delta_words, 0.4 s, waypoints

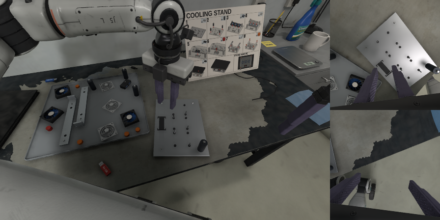R 366 301 162, 0 100 0, 97 0 -25, 128. L 6 353 315, 1 100 0, 85 -1 -53, 37. Base. Head 15 52. Camera 469, 0 78 62, 100 0 0

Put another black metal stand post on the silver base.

R right 0 L left 61 away 65 ccw 29 B499500500 E500500
